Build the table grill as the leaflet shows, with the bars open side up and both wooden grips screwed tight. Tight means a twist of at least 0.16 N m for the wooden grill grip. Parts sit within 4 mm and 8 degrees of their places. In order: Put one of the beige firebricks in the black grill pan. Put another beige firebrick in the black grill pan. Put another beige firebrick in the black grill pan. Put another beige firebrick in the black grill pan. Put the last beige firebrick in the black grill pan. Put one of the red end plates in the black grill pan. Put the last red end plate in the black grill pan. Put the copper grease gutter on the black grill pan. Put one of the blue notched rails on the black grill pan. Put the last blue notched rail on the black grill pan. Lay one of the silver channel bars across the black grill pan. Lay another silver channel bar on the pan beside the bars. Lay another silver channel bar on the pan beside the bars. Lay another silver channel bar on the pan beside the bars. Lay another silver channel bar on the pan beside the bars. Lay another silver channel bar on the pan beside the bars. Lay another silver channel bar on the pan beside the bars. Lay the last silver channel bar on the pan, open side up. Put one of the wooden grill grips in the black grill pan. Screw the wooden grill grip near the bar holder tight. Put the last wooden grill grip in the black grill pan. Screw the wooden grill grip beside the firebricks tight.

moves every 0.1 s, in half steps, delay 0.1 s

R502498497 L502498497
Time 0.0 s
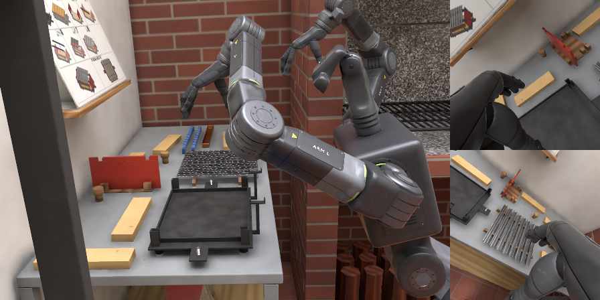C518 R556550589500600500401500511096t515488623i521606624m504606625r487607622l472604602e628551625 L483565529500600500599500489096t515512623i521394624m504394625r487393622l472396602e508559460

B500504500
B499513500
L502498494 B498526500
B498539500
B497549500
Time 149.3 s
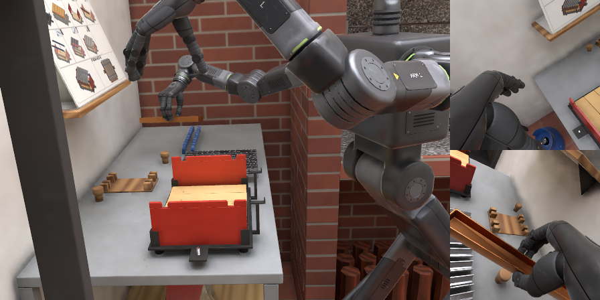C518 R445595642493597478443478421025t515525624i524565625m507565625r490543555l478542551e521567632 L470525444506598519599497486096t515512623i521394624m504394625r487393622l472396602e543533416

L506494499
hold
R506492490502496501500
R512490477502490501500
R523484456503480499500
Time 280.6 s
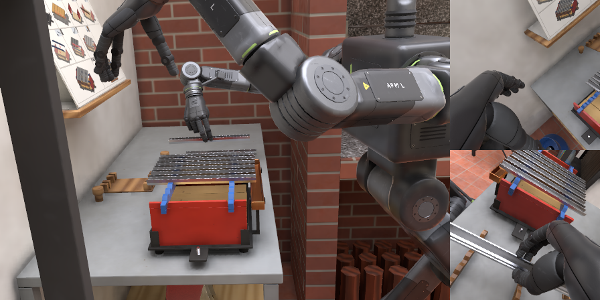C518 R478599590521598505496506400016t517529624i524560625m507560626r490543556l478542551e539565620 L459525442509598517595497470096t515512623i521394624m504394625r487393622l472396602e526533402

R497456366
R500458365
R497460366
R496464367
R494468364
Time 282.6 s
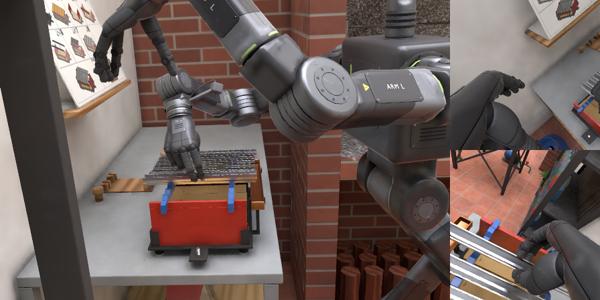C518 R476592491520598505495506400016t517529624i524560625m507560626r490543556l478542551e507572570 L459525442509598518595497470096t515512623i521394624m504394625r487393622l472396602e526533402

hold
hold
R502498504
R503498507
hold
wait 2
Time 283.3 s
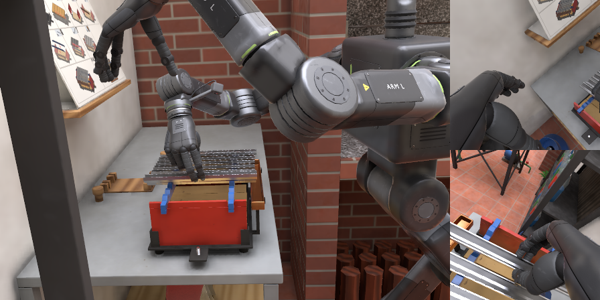C518 R476593491520598505495506400016t517529624i524560625m507560626r490543556l478542551e508572571 L459525442509598518595497470096t515512623i521394624m504394625r487393622l472396602e526533402

R500502500
R500506500
R500514500500502500500
R500516500t504530488
R502516501
R502512501
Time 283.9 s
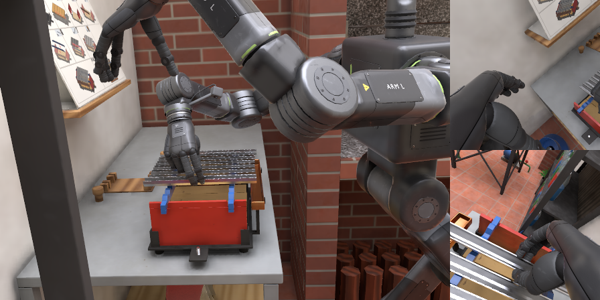C518 R476596491520598505494506400016t517529624i524560625m507560626r490543556l478542551e508574571 L459525442509598518595497470096t515512623i521394624m504394625r487393622l472396602e526533402

hold
hold
Ri496484493
hold
hold
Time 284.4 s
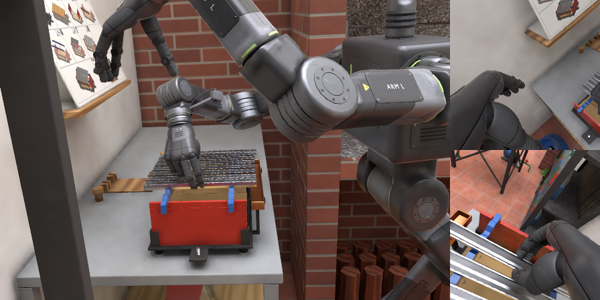C518 R476597491520598505495506400016t517529624i523560625m507560626r490543556l478542551e509575571 L459525442509598518595497470096t515512623i521394624m504394625r487393622l472396602e526533402

Rt502516495i500492497m499492497
R501498498t501500500i501500500m501500500
R501496498t500499500i501501500m500501500
R503494499t500499500i500501500m500502500
R503488499t500499500i500502500m500502500
R502484501500504500500t500498500i500503500m500503500
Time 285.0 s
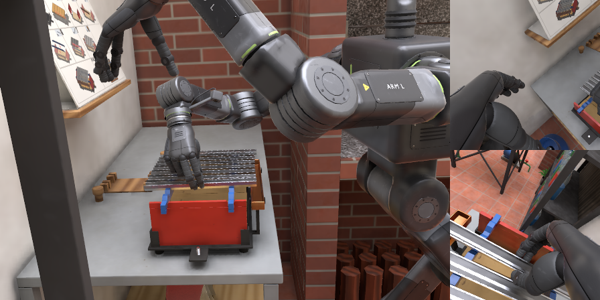C518 R476597491520598505495506400021t517526625i524562625m507562626r490543556l478542551e508574571 L459525442509598518595497470096t515512623i521394624m504394625r487393622l472396602e526533402

R500476500500512500500
R497470501500524500500t499500500i500503500m500503500r500499504l500499503
R496466500500542500500t498502500m499502499
R493466500500556500500r500498507l501498506
R491466499500564500500t499502500r500499504l501499503
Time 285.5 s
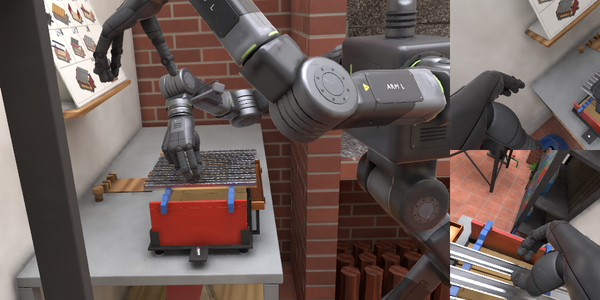C518 R475591490521598500473506404025t516526625i524566625m507566625r490542559l478541553e508573574 L459525442509598518595497470096t515512623i521394624m504394625r487393622l472396602e526533402

R491468499499568502500r500500504
R492468497499572502500r500500502l500500502
R492470497500572500500r500500502
R492468495500572500500r500500502
R492468495500572500500t499500500l501500502
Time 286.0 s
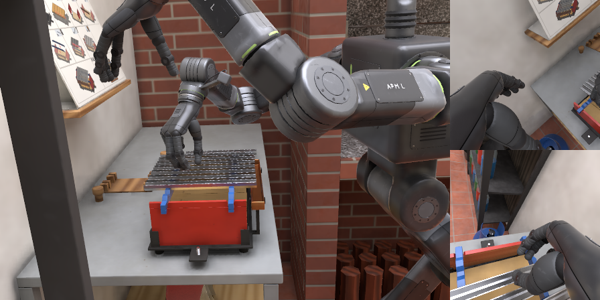C518 R472583489517598488424506435024t516527625i524566625m506566625r490541564l478539558e508571575 L459525442509598518595497470096t515512623i521394624m504394625r487393622l472396602e526533402

R493470496500572500500
R493468496500572500500
R493468496500572500500
R493468496500570500500e479460458
R493470496500572500500r500499500e476436463
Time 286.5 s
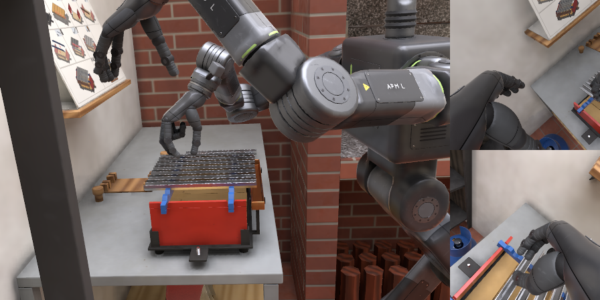C518 R469576488508598480401506491024t515527625i524566625m506566625r490541566l479539559e504566566 L459525442509598518595497470096t515512623i521394624m504394625r487393622l472396602e526533402

R493468496500572500500e475416465
R493468496502572501500e478412460
R493470496502572501500e484412454
R492470495500570500500e490396456
R492470497500570500500e498380458
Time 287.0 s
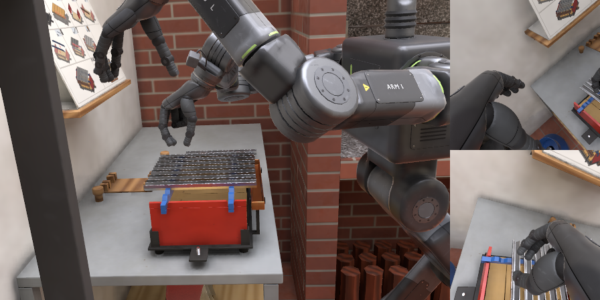C518 R466569486494598480414506551024t515527625i524566625m506566625r490540566l479539559e499544556 L459525442509598518595497470096t515512623i521394624m504394625r487393622l472396602e526533402

R496476514500566500500e504390472 Le499500502
R499486535499562502500e509410489 Le500500500
R506504565499552502500e510436525
R511520595500546500500e511450554
R516534617500538500500e516452579
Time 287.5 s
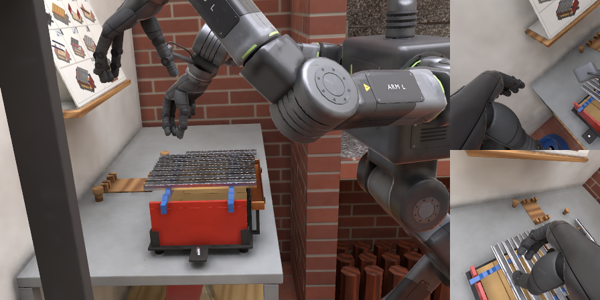C518 R465567494484598485450505587024t515527625i524566625m506566625r490540566l479539559e501523558 L459525442509598518595497470096t515512623i521394624m504394625r487393622l472396602e526533402

R519540628500534500500e526442587
R520542629500532500500e533438582
R520540629499534497500e535452579
R520542629499534497500e530486583
R520542629501532498500e527514588
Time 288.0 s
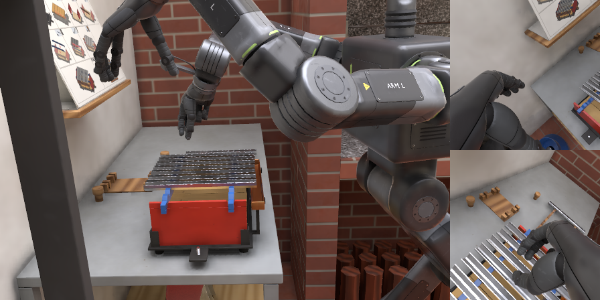C518 R469576522480598490476505597024t515527625i524566625m506566625r490540566l479539559e507512575 L459525442509598518595497470096t515512623i521394624m504394625r487393622l472396602e526533402

R519542628501532498500e529526589
R520544629501532498500e533532587
R520544629500532500500e540532587
R520544629502532501500e545532583
R520542629502534501500e550536581
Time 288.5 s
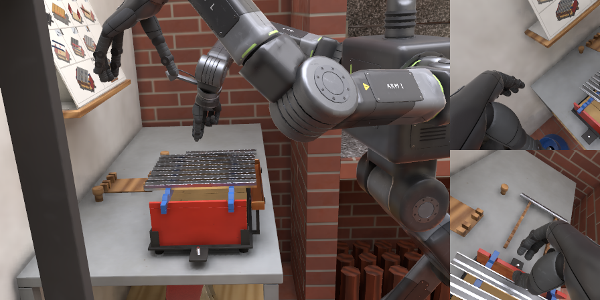C518 R474589558479598495506506600024t515527625i524566625m506566625r490540566l479539559e518519602 L459525442509598518595497470096t515512623i521394624m504394625r487393622l472396602e526533402

R520542629503534499500e552544575
R520542629503534499500e557540571
R519544628500532500500e559536563
R515542626500532500500
R512542623502530501500
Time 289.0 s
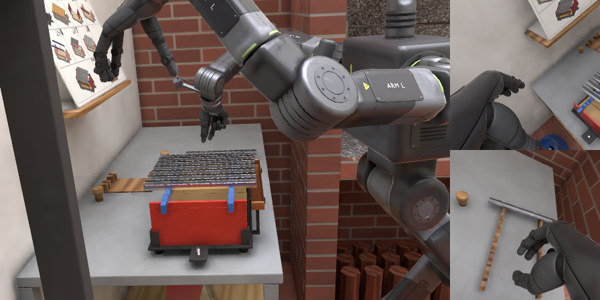C518 R478600590479598502534506594024t515527625i524566625m506566625r490540566l479539559e532528619 L459525442509598518595497470096t515512623i521394624m504394625r487393622l472396602e526533402

R495544617502524501500
R475544612502518501500
R451546604e497532501 Le499500502
R434546598e479536489 Le498500503
R428542587
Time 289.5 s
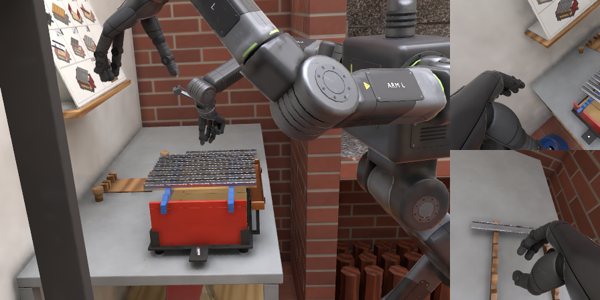C518 R472612619480598505549505587024t515527625i524566625m506566625r490540566l479539559e535537622 L459525442509598518595497470096t515512623i521394624m504394625r487393622l472396602e525533402

R433536576
R449528555
R466516535
R481504514
R493500503
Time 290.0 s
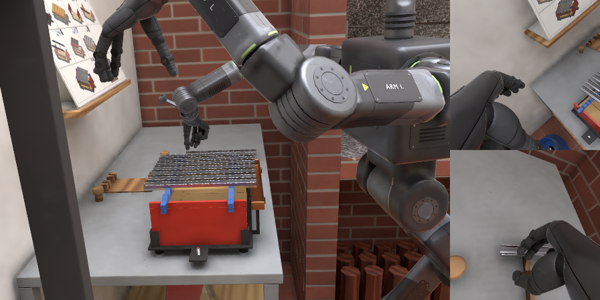C518 R460620634480598506548505587024t515527625i524566625m506566625r490540566l479539559e529541617 L458525442509598517595497470096t515512623i521394624m504394625r487393622l472396602e526533402

hold
hold
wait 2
R500496496
R502496494
hold
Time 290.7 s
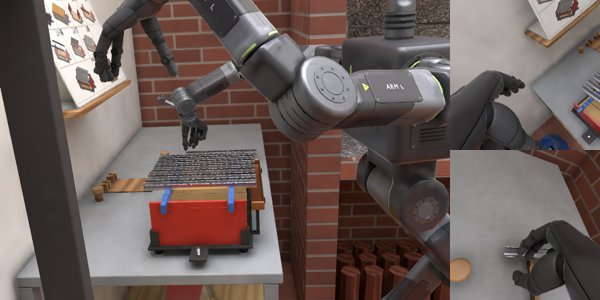C518 R458620635479598506548505588024t515527625i524566625m506566625r490540566l479539559e528541617 L459525442509598517595497470096t515512623i521394624m504394625r487393622l472396602e526533402

R502496497
hold
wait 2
Re505518503
Re512534507
Re512540507
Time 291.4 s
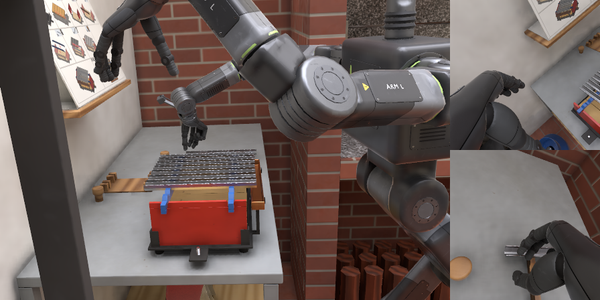C518 R458620634479598506548505588024t515527625i524566625m506566625r490540566l479539559e529544617 L459525442509598518595497470096t515512623i521394624m504394625r487393622l472396602e526533402

Re513538506
Re510536504
Re511540502
Re507536500
Re508536498
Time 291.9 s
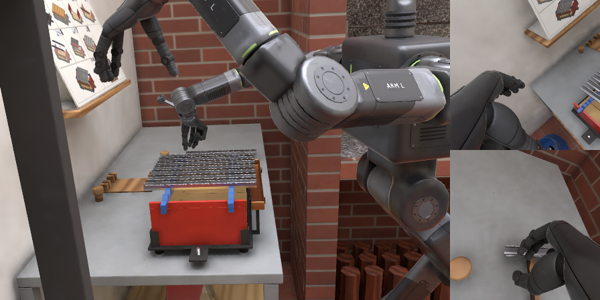C518 R458620635479598506548505588024t515527625i524566625m506566625r490540566l479539559e532553619 L459525442509598518595497470096t515512623i521394624m504394625r487393622l472396602e526533402

Re505538496
R502498497e506540494
Re507540493
Re505540492
Re505540489
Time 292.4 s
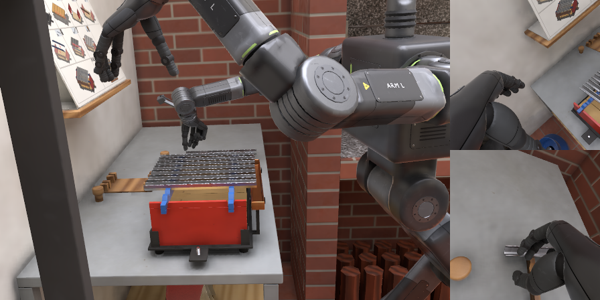C518 R458620634479598506548505587024t515527625i524566625m506566625r490540566l479539559e534561618 L459525442509598518595497470096t515512623i521394624m504394625r487393622l472396602e526533402

R501496498500500500500e504540486
R501496498e503542483
Re503544481
Re502544478
Re502544475
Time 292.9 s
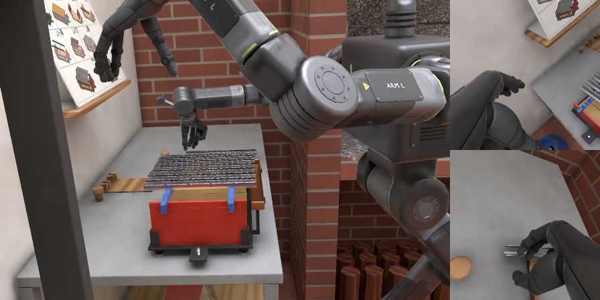C518 R458620634479598505548505588024t515527625i524566625m506566625r490540566l479539559e535571614 L459525442509598518595497470096t515512623i521394624m504394625r487393622l472396602e526533402

Re498544473
Re498544470
Re496542465
Re494542461
Re491538459
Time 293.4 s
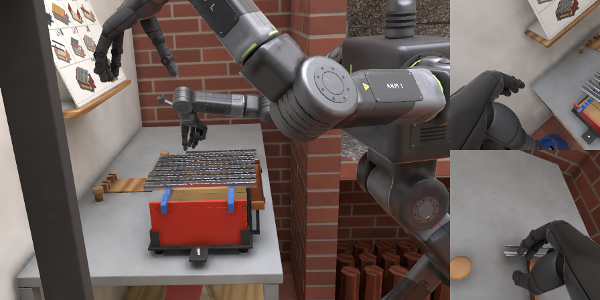C518 R458620634479598505548505588024t515527625i524566625m506566625r490540566l479539559e535582608 L459525442509598518595497470096t515512623i521394624m504394625r487393622l472396602e526533402

Re490538456
Re489534453
Re489526458
hold
hold
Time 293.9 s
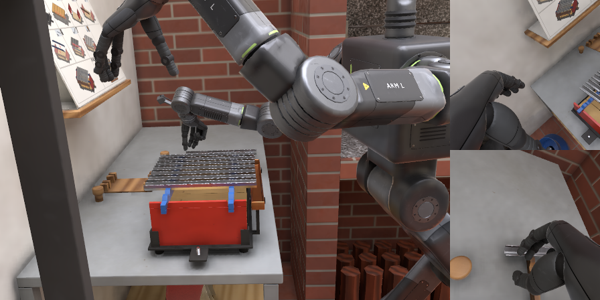C518 R458620634479598505548505588024t515527625i524566625m506566625r490540566l479539559e532591596 L459525442509598517595497470096t515512623i521394624m504394625r487393622l472396602e526533402

R503498499
hold
hold
R516490501500494500500
R532482506500488500500
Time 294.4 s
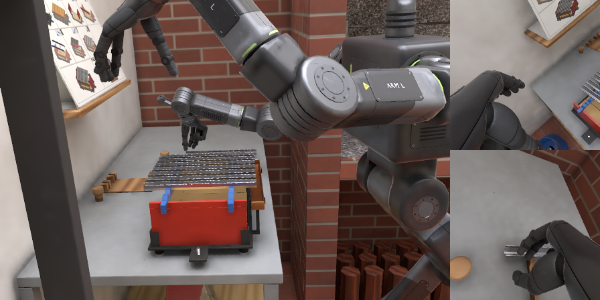C518 R458620635479598506548505588024t515527625i524566625m506566625r490540566l479539559e532591596 L459525442509598517595497470096t515512623i521394624m504394625r487393622l472396602e526533402

R559478516500476500500
R582480523500464500500
R602492526500456500500
R606504527500454500500
R590520522498460499500
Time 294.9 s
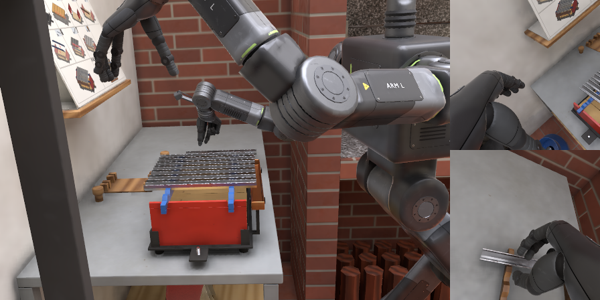C518 R476617639478598500523505597024t515527625i524566625m506566625r490540566l479539559e559597609 L459525443509598518595497470096t515512623i521394624m504394625r487393622l472396602e526533402

R566530516498470499500
R502494501499500502500 L506494509 B500500500
hold
hold
L501500498
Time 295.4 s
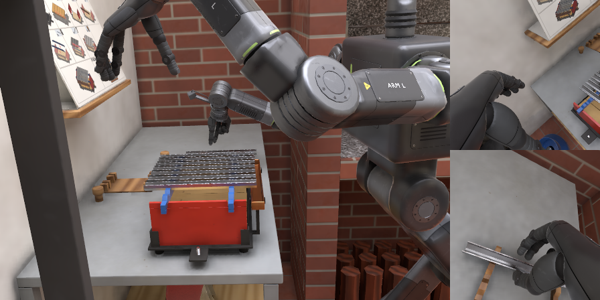C518 R480617639478597498515505599024t515527625i524566625m506566625r490540566l479539559e561598609 L459524442509598518595497470096t515512623i521394624m504394625r487393622l472396602e526532402

hold
hold
Re491518477
Re481532455
Re475540442
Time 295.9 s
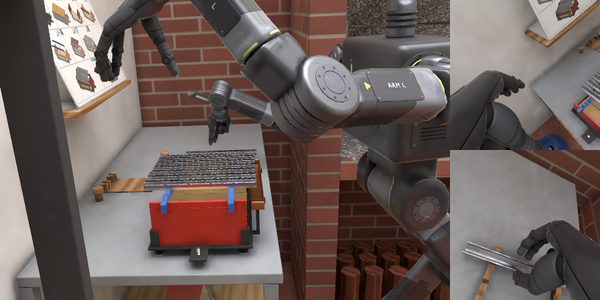C518 R480617640478597498515505599024t515527625i524566625m506566625r490540566l479539559e560598608 L459525442509598518595497470096t515512623i521394624m504394625r487393622l472396602e526533402

Re474534441
Re475528449
hold
hold
R503498499
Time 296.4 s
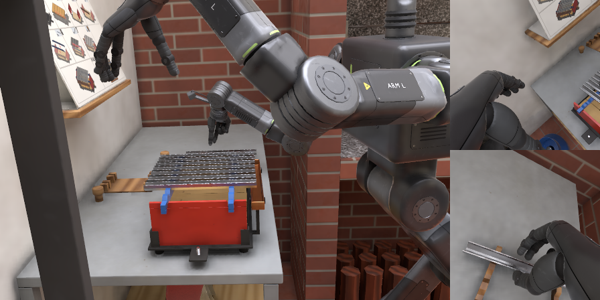C518 R479617640478597498515505599024t515527625i524566625m506566625r490540566l479539559e554606596 L459525442509598518595497470096t515512623i521394624m504394625r487393622l472396602e526533402

hold
hold
R507500500500498500500
R513504501500494500500
R525510506500490500500
R532516509500488500500
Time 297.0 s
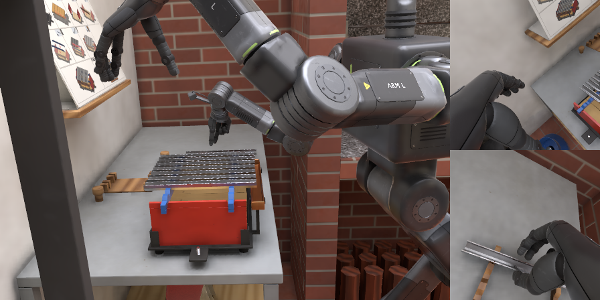C518 R480618640478598498514505599024t515527625i524566625m506566625r490540566l479539559e556606596 L459525442509598518595497470096t515512623i521394624m504394625r487393622l472396602e526533402

R533520511500488500500
R530520509501490498500
R520516506
R512512503500496500500
hold
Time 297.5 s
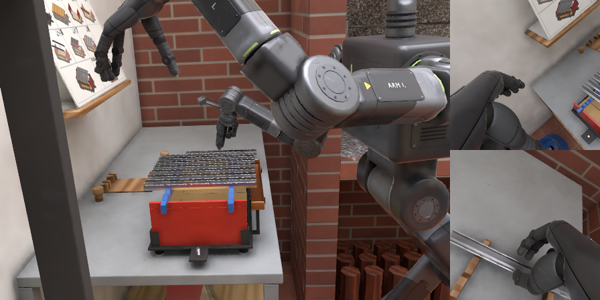C518 R487623642479598496505505600024t515527625i524566625m506566625r490540566l479539559e564609597 L459524442509598518595497470096t515512623i521394624m504394625r487393622l472396602e526533402

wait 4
R503498499
hold
hold
hold
R504500498
R504506498
R503512499
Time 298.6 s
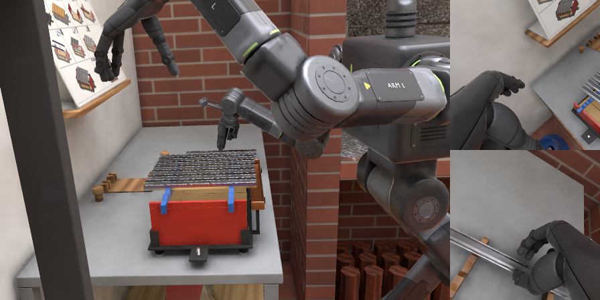C518 R488625643479598496504505600024t515527625i524566625m506566625r490540566l479539559e566609597 L459525442509598518595497470096t515512623i521394624m504394625r487393622l472396602e526533402

R501518498
R501516498
R501510498
hold
R503500499t501502499
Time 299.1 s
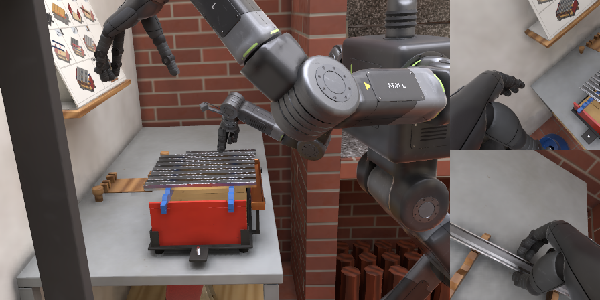C518 R488629643479598495504506600025t515526625i524566625m506566625r490540566l479539559e567610595 L459525442509598518595497470096t515512623i521394624m504394625r487393622l472396602e526533402

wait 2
Rt500503500
hold
Rt500501500i500497500m500498500
Rt500499500i500495500m500495500
Ri500495500
Ri500494500m500495500
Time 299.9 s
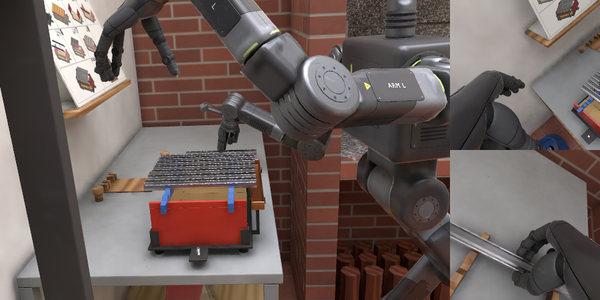C518 R488629643479598496504505600023t515526625i524564626m506564625r490540566l479539559e567610595 L459525442509598518595497470096t515512623i521394624m504394625r487393622l472396602e526533402

Ri500494500m500495500
Ri500498500m500495500
Rt500508499i499497499m500498499
Rt501521495i498492497m500494497r500501498l500500498
Rt503531489i497487494m499489494r500500497
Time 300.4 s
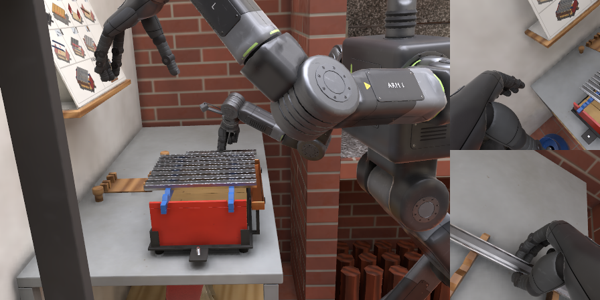C518 R488629643479598496504505600019t515525625i524559626m506559625r490540566l479539559e567610595 L459525442509598518595497470096t515512623i521394624m504394625r487393622l472396602e526533402

Rt503532488i497485494m499487493l501500497
Rt503532487i497482493m499485492r500500497
Rr500500497l501501498
Rl500500498
Rr500500497l500500498
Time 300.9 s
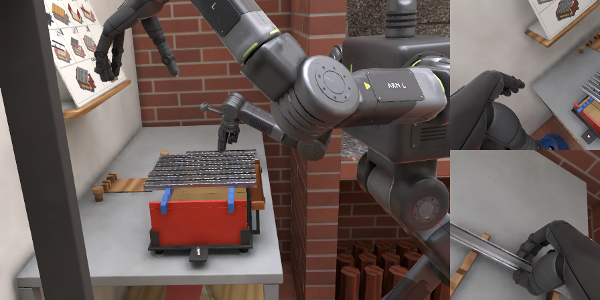C518 R488629643479598496504505600016t515528624i523559626m507559625r490540561l479540555e567610595 L459525442509598518595497470096t515512623i521394624m504394625r487393622l472396602e526533402

hold
Rr500501497l500501498
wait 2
R501490498r500501499l500501498
R500480500
R492464502
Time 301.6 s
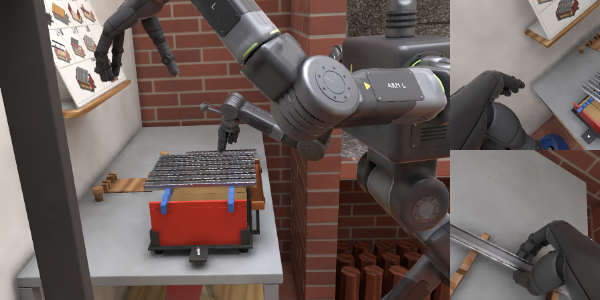C518 R488628643479598495504506600016t515528624i523559626m507559625r490541557l478541551e566610596 L459525442509598518595497470096t515512623i521394624m504394625r487393622l472396602e526533402

R479452503502496501500t503531488r500501499
R455444500500486500500
R432438495500474500500
R414432483500458500500
R405430471500446500500
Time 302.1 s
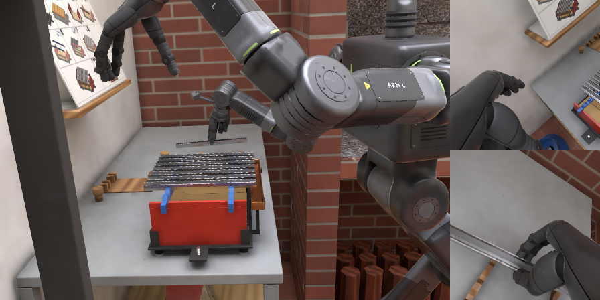C518 R475615642480598492488505599016t515528624i523559626m507559625r490542556l478542551e555603601 L459525442509598517595497470096t515512623i521394624m504394625r487393622l472396602e526533402

R418430450502436501500e456458524
R441432429501430503500e473468521
R473440407499428502500e494484513
R496448391499426502500
R511452382499426502500
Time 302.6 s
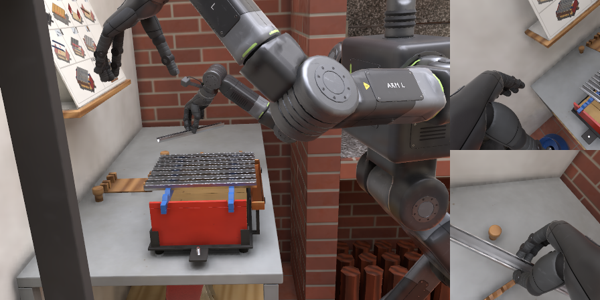C518 R462600624488598483435505576016t515528624i523559626m507559625r490542556l478542551e549596605 L459524442509598518595497470096t515512623i521394624m504394625r487393622l472396602e526532402

R519456377499426502500
R522456375497426501500
R525458374498426499500
R523456373498426499500e487480513
R523456373500426500500e488462530
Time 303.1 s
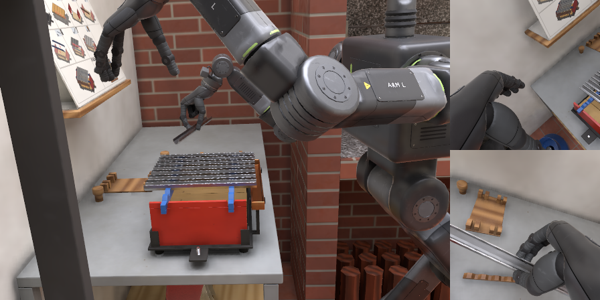C518 R467590593500598479403505524016t515528624i523559626m507559625r490542556l478542551e548595605 L459525442509598518595497470096t515512623i521394624m504394625r487393622l472396602e526532402

R524456376497426501500e483450539
R524456376497426501500e471450527
R525456374498428499500e456456510
R523454370498426499500e443458493
R523456370498426499500e434462477
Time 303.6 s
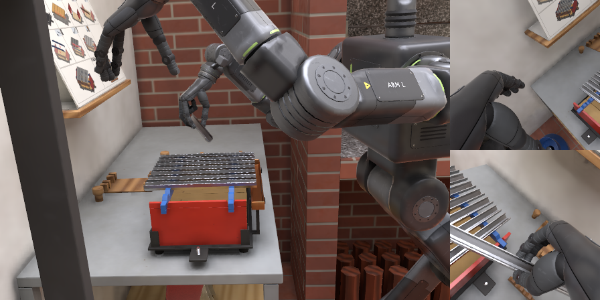C518 R473581563513598484407506463016t515528624i523559626m507559625r490542556l478542551e539583610 L459525442509598517595497470096t515512623i521394624m504394625r487393622l472396602e526533402

R523456370496426500500e429462467
R524456371496428500500e426458460
R524456371497428501500e422456448
R526458370497428501500e419452437
R524464371498430499500e422462418
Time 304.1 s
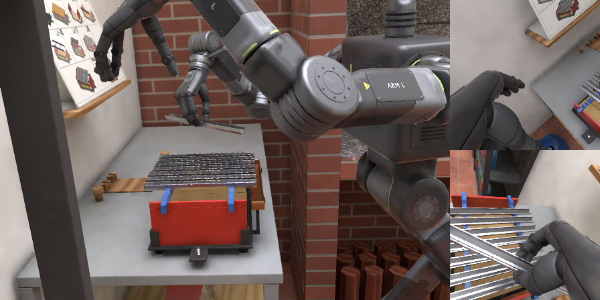C518 R478571533520598493446505416016t515528624i523559626m507559625r490542556l478542551e520572599 L459525442509598517595497470096t515512623i521394624m504394625r487393622l472396602e526533402

R517482371498438499500e432468412
R511504374498448499500e446476414
R500534380499462502500e461496416
R493556384499474502500e473514415
R488570388499480502500
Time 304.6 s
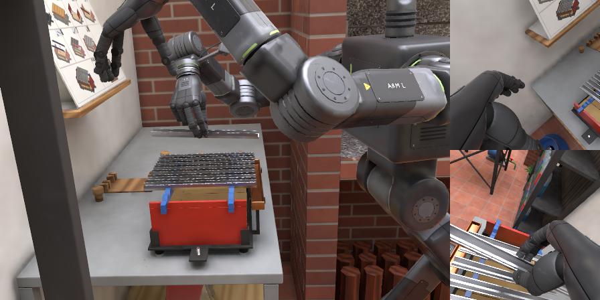C518 R479573506522598502483506402016t515528624i523559626m507559625r490542556l478542551e509568582 L459525442509598518595497470096t515512623i521394624m504394625r487393622l472396602e526533402

R487574393497484501500
R490570411497486501500
R494560435499490502500
R497544463
R501528484
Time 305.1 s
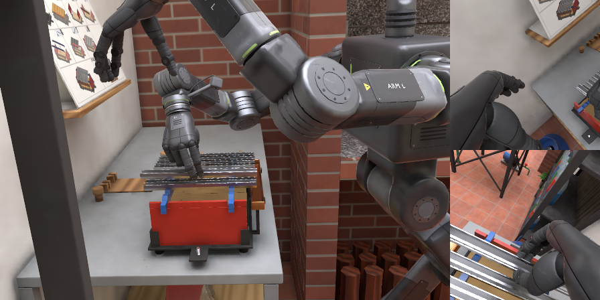C518 R476591483521598504495506400016t515528624i523559626m507559625r490542556l478542551e507573562 L459525442509598518595497470096t515512623i521394624m504394625r487393622l472396602e526532402

R502512497500500500500
hold
hold
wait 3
R500496504
hold
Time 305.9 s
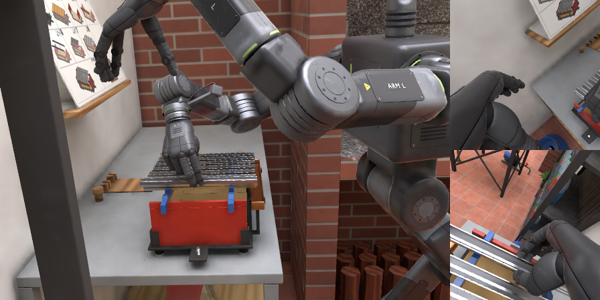C518 R476593483521598505495506400016t515528624i523559626m507559625r490542556l478542551e507574562 L459525442509598518595497470096t515512623i521394624m504394625r487393622l472396602e526533402

hold
R503498502
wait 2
R502502501498500499500
R500508500
R500514500497502498500
